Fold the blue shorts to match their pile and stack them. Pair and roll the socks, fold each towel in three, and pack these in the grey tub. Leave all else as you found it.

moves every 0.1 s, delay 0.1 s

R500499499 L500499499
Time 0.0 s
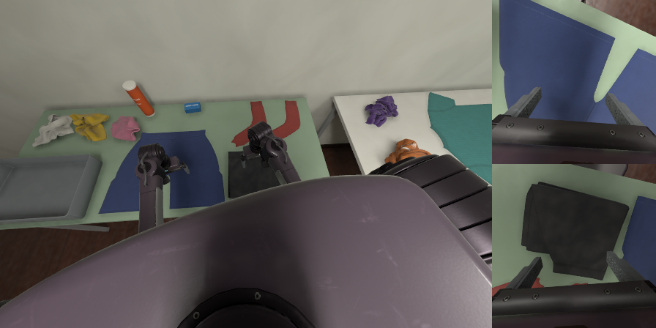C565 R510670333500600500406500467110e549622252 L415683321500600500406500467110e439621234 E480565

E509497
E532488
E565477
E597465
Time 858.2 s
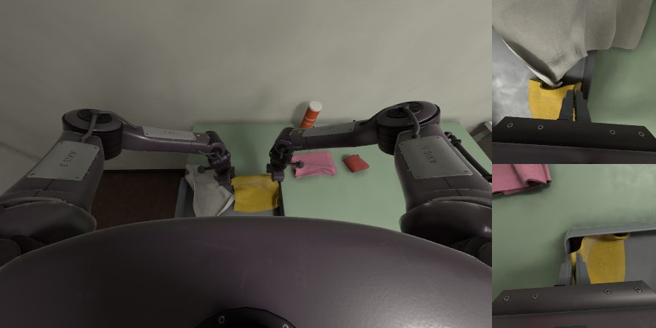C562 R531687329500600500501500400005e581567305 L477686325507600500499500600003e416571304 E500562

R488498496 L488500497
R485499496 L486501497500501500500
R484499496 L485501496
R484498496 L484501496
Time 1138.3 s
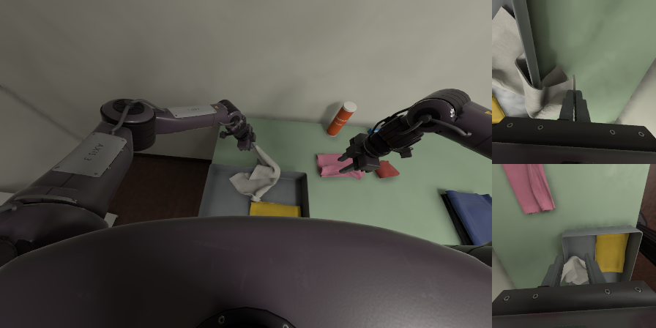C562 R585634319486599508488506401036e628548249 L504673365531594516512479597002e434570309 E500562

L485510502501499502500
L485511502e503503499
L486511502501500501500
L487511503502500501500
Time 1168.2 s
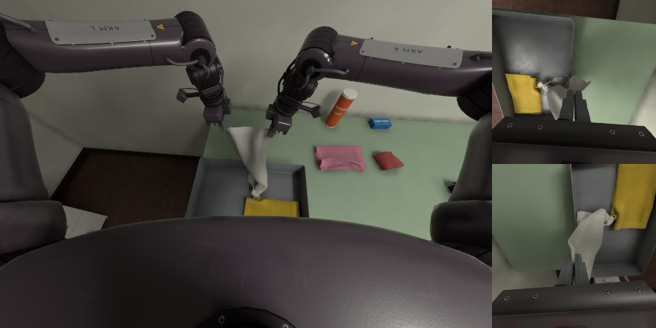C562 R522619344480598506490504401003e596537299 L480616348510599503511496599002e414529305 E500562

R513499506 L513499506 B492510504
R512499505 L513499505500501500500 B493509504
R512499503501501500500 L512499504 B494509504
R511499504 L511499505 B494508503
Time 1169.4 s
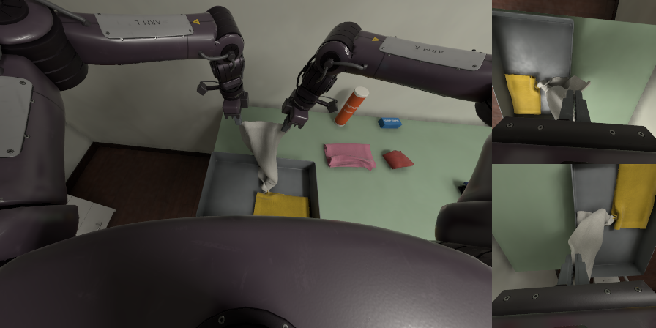C562 R533619350480598506487504401003e601538295 L492616355510599503513496599002e427529309 E500562

R500499499 L500499499
hold
hold
hold
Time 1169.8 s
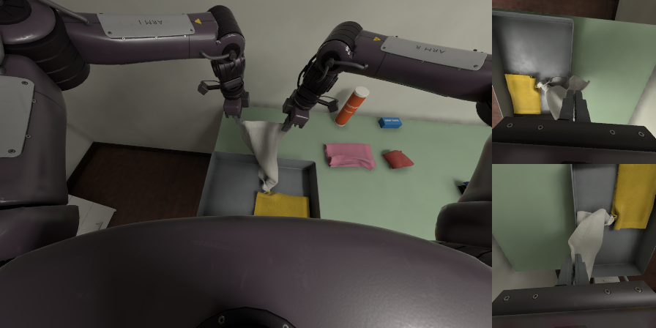C562 R533619350480598506487504401003e601538295 L492616355510599503513496599002e427529309 E500562

hold
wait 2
R499500499 L499500499
Re497497503 Le503498502
Re497493503 Le503495503
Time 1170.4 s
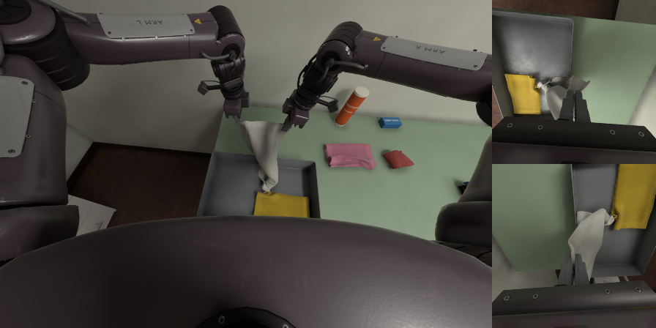C562 R533620350480598506487504401003e601537295 L492617355510599503513496599002e427528309 E500562

Re497491504 Le504494503
Re497492504 Le504494503
Re496491504 Le504493503
Re496490504 Le504493503
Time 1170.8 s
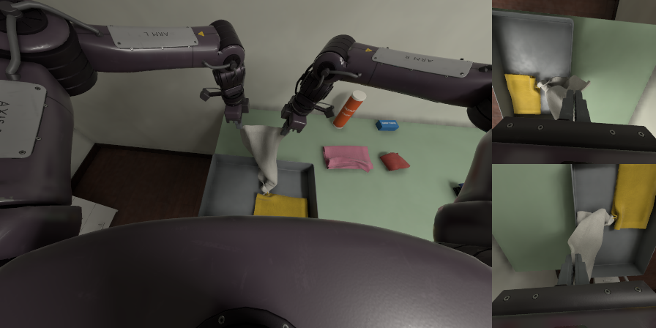C562 R533627350480598506487504401003e600540296 L492624355510599503513496599002e428532310 E500562

Re496491504 Le504493503
Re496491504 Le504493502
R499499498e496493503 L499499498e504495502
Re497495503 Le503496501
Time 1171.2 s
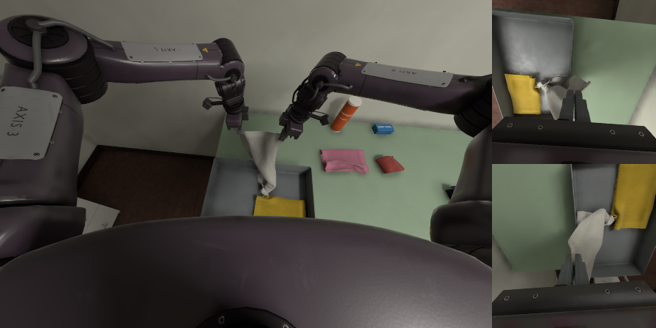C562 R533635350480598506487503401003e599544297 L492632355510599503513496599002e429537311 E500562

hold
hold
hold
hold
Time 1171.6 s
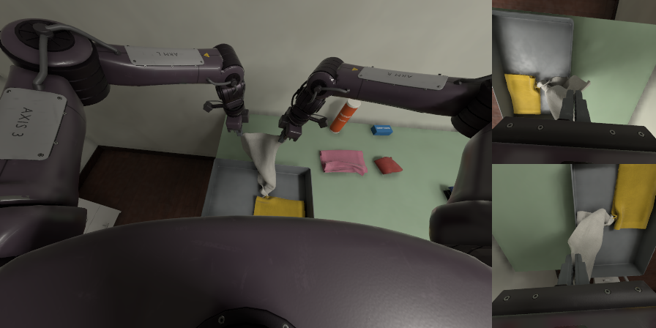C562 R533636349480598506487504401003e599545297 L492633355510599503513496599002e429537311 E500562

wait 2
R496495497 L495494497
R492492495 L490489495
R487488493 L486485492500500499500
R484486491 L484483490
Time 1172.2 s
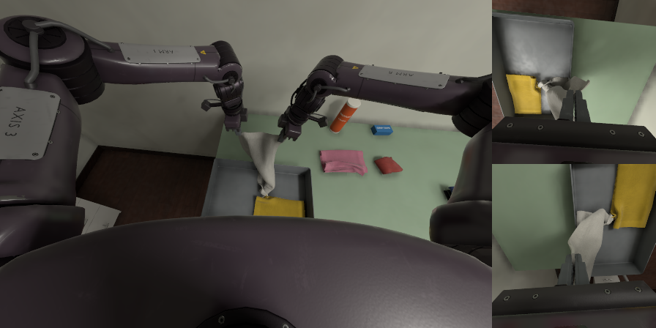C562 R531634348479598506487504401003e599544297 L490630354510599503513496599002e424535309 E500562

R483486490 L482482489499500499500
R484487489 L483482488499500499500
R485487488 L484483487499500499500
R486488488 L485484487
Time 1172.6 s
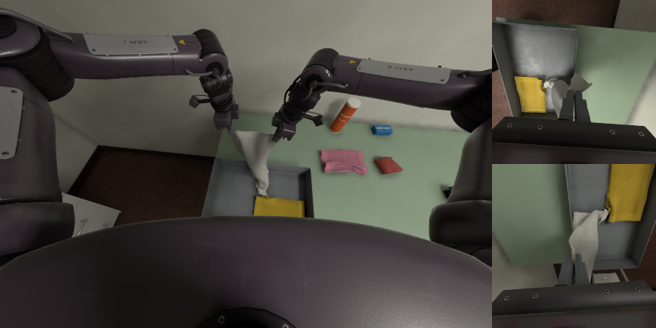C562 R525628345480598506487504401003e597542298 L483623350512599503513496599002e415531306 E500562

R487488487 L486485486499501499500
R488488487 L487486486
R488489486 L488487485500500499500
R488490485 L488488484
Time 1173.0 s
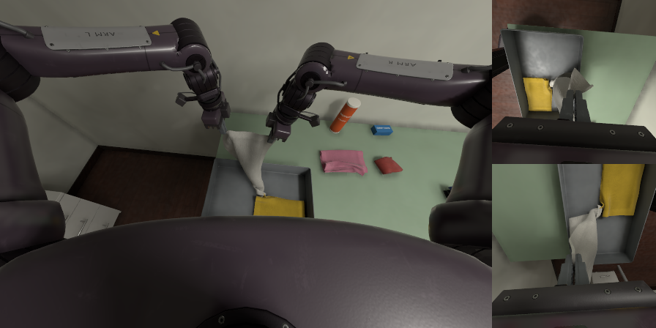C562 R519623340480598506487504401003e596540299 L477617344513599502513496599002e407529301 E500562

R489491485e495494503 L488489484499500499500e487494491
R491492484 L490490483
R491492484 L490491482
R491492483 L490491481500500499500
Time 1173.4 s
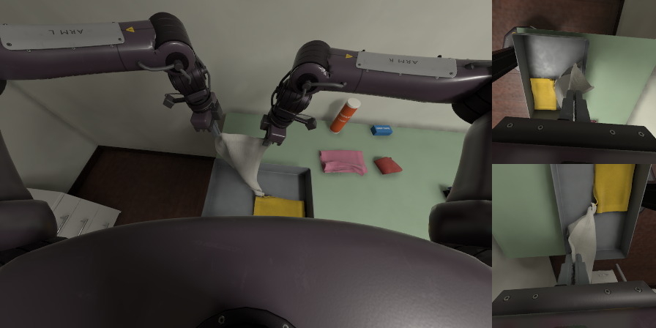C562 R515621333480598506487504401003e595539300 L472613337514599501513497599002e400527297 E500562

R491492482 L491491481
R491493480 L491492480
R492494480 L491492478499500499500
R493493479e495490501 L491492477
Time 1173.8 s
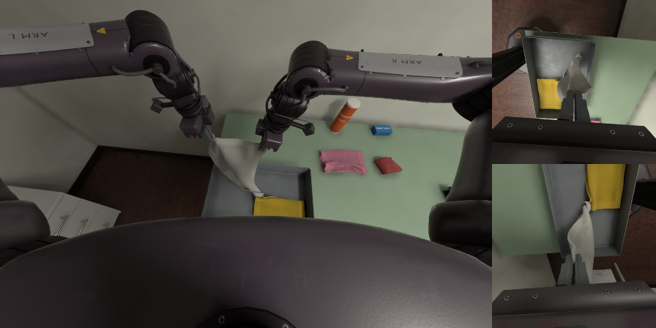C562 R511617326480598507487504401003e594538300 L468609329516599502513496599002e393527291 E500562

R493493478e495484500 L492493477
R493494478e494490501 L492494476
R493495477e495496502 L493495475500500499500e489495485
R494496477e496497502 L494495476e490491484
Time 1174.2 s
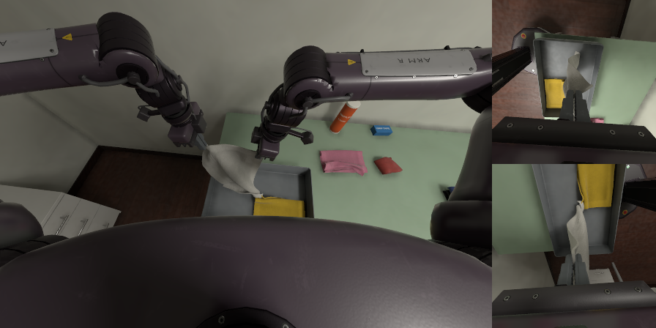C562 R507615317480598506487504401003e592533301 L464607320517599501513496599002e387527284 E500562

R496497481 L496496480e493496489
R498497487 L498498485e495501494
R500498494 L499499492499500500500e497500497
hold
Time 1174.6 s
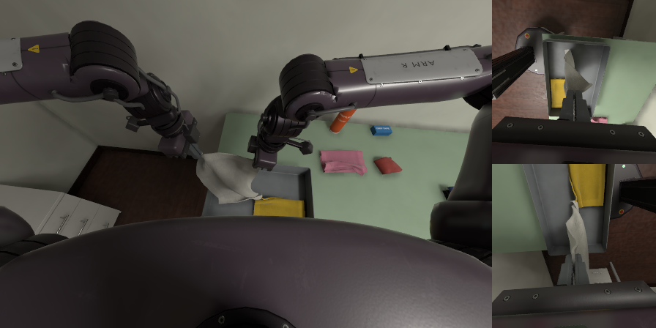C562 R506614310480598506487504401003e592532302 L462606313517598501513496599002e384526281 E500562

R501500499
hold
hold
hold
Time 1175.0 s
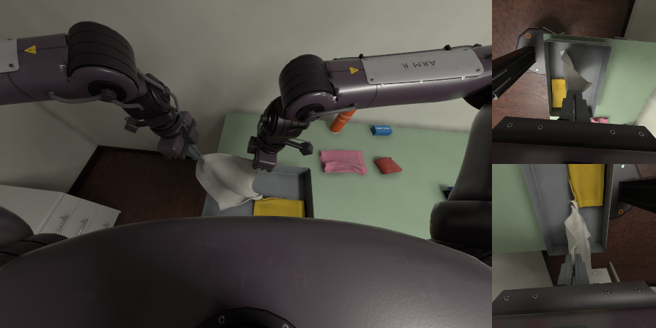C562 R506614310480598506487504401003e592532301 L462606312517598501513497599002e384526280 E500562

hold
L501499498
hold
hold
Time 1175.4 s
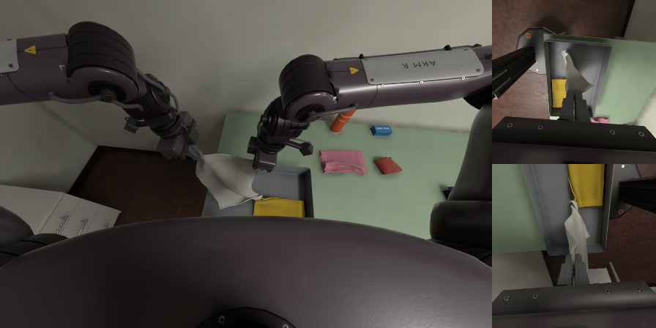C562 R506614310480598506487504401003e592532301 L462606312517598501513497599002e384526280 E500562

hold
hold
hold
hold
